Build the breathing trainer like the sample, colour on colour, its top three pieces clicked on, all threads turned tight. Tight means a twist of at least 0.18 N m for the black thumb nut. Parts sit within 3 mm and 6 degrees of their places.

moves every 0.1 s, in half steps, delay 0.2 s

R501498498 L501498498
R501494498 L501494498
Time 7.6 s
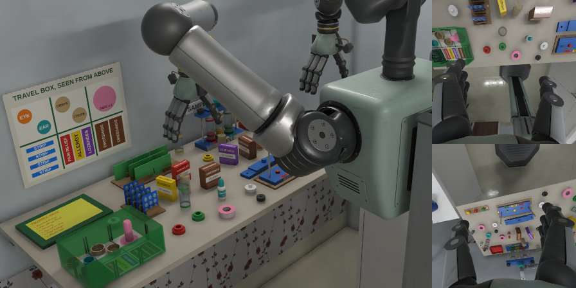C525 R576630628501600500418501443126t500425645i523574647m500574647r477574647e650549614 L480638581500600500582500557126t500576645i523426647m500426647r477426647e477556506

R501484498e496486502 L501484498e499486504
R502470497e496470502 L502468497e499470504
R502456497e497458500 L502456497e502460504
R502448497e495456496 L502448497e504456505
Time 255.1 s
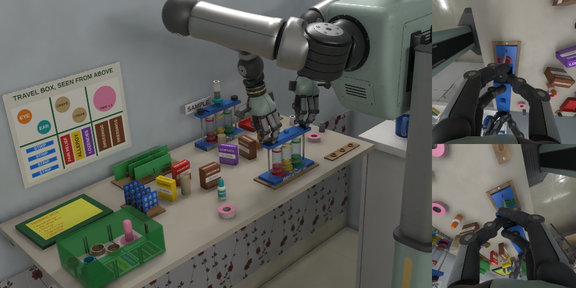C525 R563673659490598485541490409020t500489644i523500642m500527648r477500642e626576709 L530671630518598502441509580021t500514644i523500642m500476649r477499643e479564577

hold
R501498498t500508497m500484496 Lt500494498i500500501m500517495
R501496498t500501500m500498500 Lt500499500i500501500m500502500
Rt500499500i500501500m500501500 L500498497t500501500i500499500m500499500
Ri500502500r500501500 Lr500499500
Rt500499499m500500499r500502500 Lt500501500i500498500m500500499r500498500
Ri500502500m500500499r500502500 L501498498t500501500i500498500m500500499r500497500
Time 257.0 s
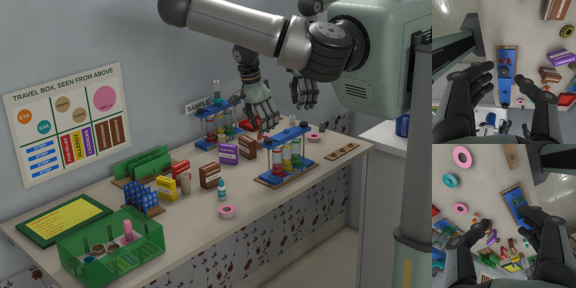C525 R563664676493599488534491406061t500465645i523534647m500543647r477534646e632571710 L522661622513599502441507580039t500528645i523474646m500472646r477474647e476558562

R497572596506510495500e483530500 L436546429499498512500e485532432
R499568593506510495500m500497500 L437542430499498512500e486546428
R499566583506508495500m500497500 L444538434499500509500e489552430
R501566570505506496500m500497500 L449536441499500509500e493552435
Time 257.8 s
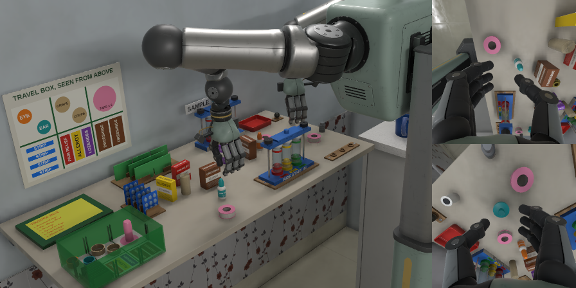C525 R562694712502600495522494403053t500464645i523534647m500535647r477534646e625584709 L495678595501600501440500580039t500528645i523473646m500472646r477473647e472573534

hold
hold
R501498498
L500498500
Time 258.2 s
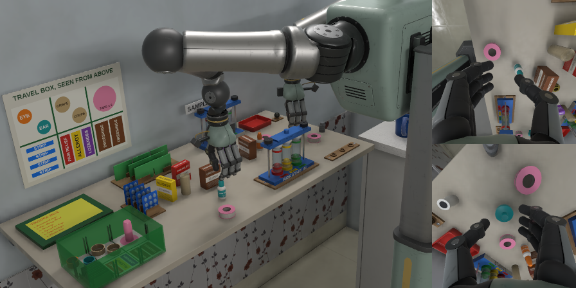C525 R562695712501600495522495403053t500464645i523534647m500535647r477534646e625585709 L495679595501600500440500580039t500528645i523473646m500472646r477473647e472574533

hold
hold
hold
R500504497
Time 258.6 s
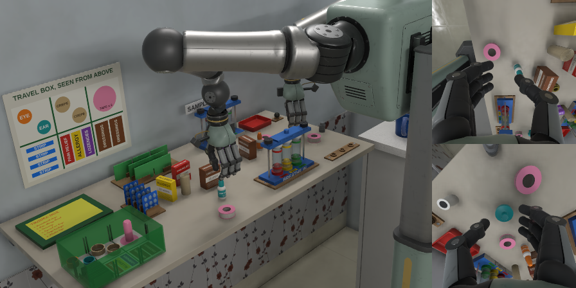C525 R562695712501600495522495403053t500464645i523534647m500535647r477534646e625585709 L495679595501600500440500580039t500528645i523473646m500472646r477473647e472574533

R497512498
R498522499
R501528498
R501530498
R503528500
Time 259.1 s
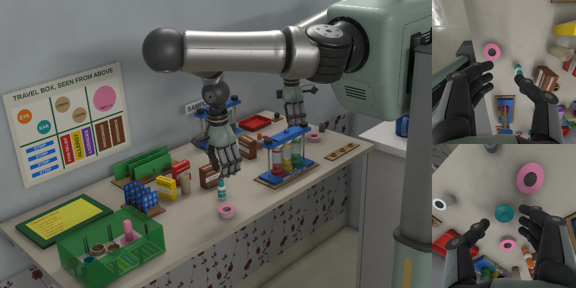C525 R561699712501600495522495403053t500464645i523534647m500535647r477534646e623588709 L495679595501600500440500580039t500528645i523473646m500472646r477473647e472574533

R503520500
R504514498
hold
R501500498
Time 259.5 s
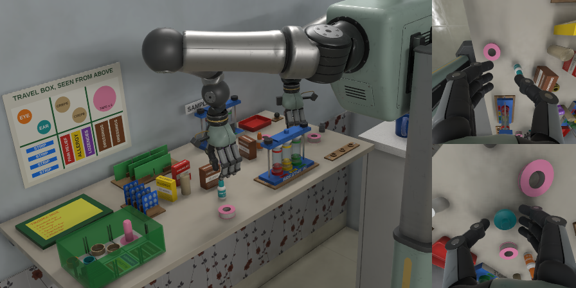C525 R561705712501600495522495403053t500464645i523534647m500535647r477534646e622591708 L495679595501600500440500580039t500528645i523473646m500472646r477473647e472574533

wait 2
Rt500502500i500498500m500498500r500499500
Rt500505500i500495500m500494500r500495500
Rt500509500i500491500m500491500r500492500
Rt500511500i500489500m500489500r500489500
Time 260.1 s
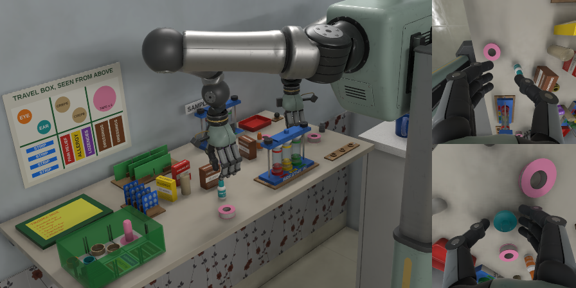C525 R561705712501600495522495403047t500467645i523532647m500532647r477532646e622591708 L495679595501600500440500580039t500528645i523473646m500472646r477473647e472574533

Rt500502500i500499500m500498500r500500501
Rt500506499i500498500m500497499r500499500
Rt500511497i500497499m500493498r500497499
Rt500514495i500494498m500491497r500494498
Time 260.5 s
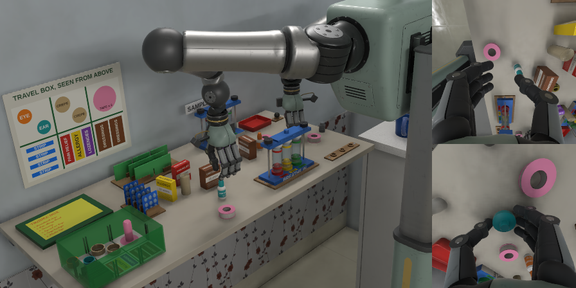C525 R561705712501600495522495403039t500472645i523526647m500528647r477527647e622591708 L495679595501600500440500580039t500528645i523473646m500472646r477473647e472574533

Rt500512496m500490497
Rt500513496i500494499m500486497r500494499
R502494497t500511497m500484496
R500474493m500483496
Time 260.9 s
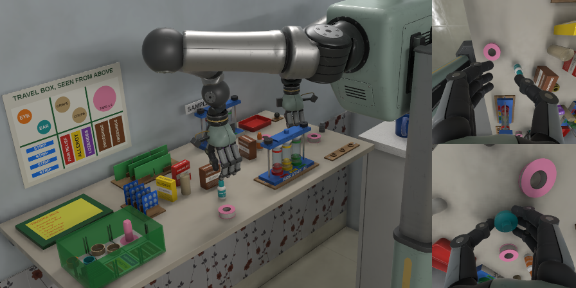C525 R561705712501600495522495403037t500476644i523521645m500530647r477522645e622591708 L495679595501600500440500580039t500528645i523473646m500472646r477473647e472574533

R499452484500496500500t500511497i500496499
R496432455500490500500t500512497m500483496
R491420427500486500500e496452499 Le499498504
R488420412500482500500
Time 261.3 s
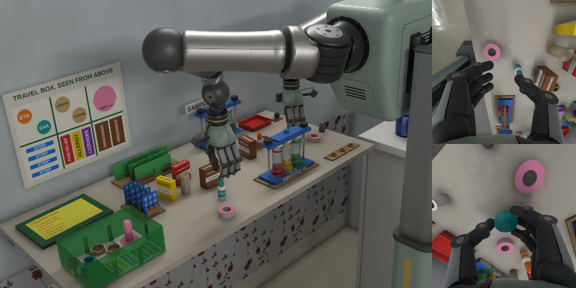C525 R560696707501600495526495404036t500475644i523520645m500529647r477519645e623586709 L495679595501600500440500580039t500528645i523473646m500472646r477473647e472574533

R485424405500480497500
R486428403500480497500
R485428402500478500500
R486428401500478500500e459440478
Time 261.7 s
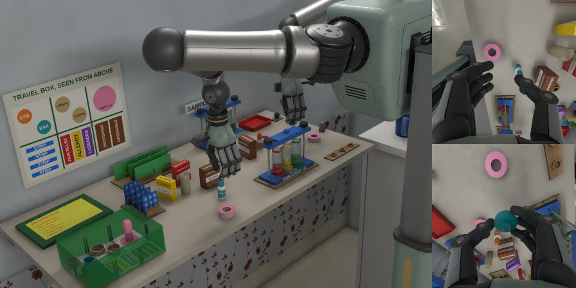C525 R557679687502600496539495408036t500475644i523520645m500529647r477519645e619576708 L495679595501600500440500580039t500528645i523473646m500472646r477473647e472573533

R487430402498480499500e451432469
R486440396498478499500e446452468
R483452391498478499500e440472466
R485468395498478499500e437480461
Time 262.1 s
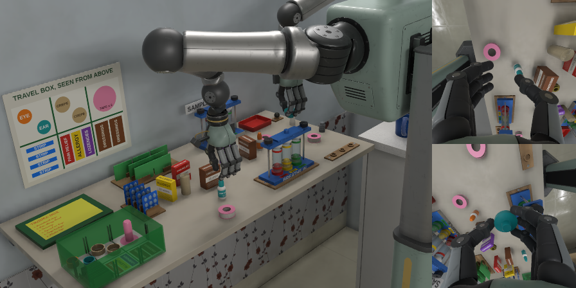C525 R553664665503600496554495416036t500475644i523520645m500529647r477519645e610564702 L495678595501600500440500580039t500528645i523473646m500472646r477473647e472573533

R488482407500480500500
R490488426499484502500
R494490446497488500500
R502496474
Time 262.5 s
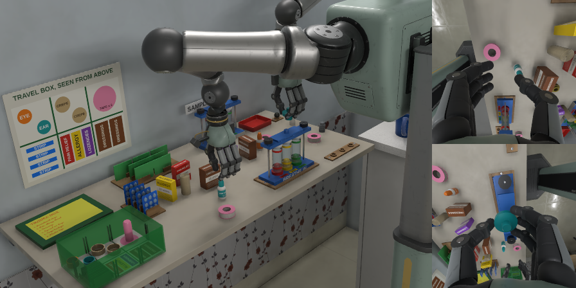C525 R549659645503600497566495425036t500475644i523520645m500529647r477519645e597560694 L494679595501600500440500580039t500528645i523473646m500472646r477473647e472573533

R503498492
hold
hold
hold
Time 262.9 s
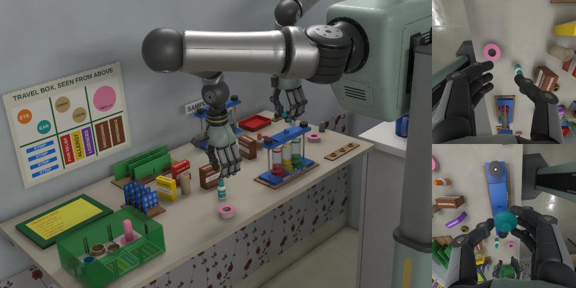C525 R548659641504600496568494427036t500475644i523520645m500529647r477519645e595560692 L495679595501600500440500580039t500528645i523473646m500472646r477473647e472573533

hold
hold
R503500502
hold
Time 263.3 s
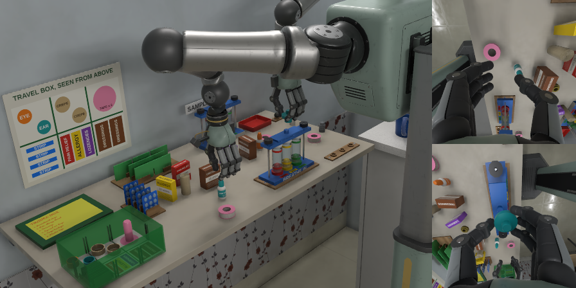C525 R548659641504600496568494427036t500475644i523520645m500529647r477519645e595560692 L495679595501600500440500580039t500528645i523473646m500472646r477473647e472573533

hold
hold
hold
hold
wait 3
